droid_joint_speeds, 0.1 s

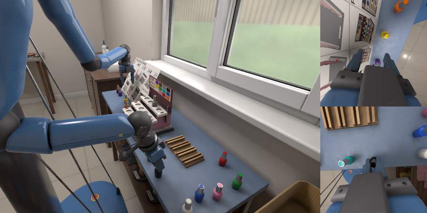R joints 5 -29 115 4 -67 -12, 328 -223 58, 34 4 -94, 10 -99 0, 17. L joints 40 20 80 6 -105 -128, 448 493 133, 0 -14 -99, -100 0 0, 64. Torso joints 737. Base. Camera 112 -607 535, 43 78 -46, 88 -47 3

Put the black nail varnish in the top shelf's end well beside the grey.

[-0.24, 0.01, 0.44, -0.09, -0.43, 0.28, 1.00, 0.00, 0.00, 0.00, 0.00, 0.00, 0.00, 0.32, 0.000, 0.000, 0.000, 0.00]
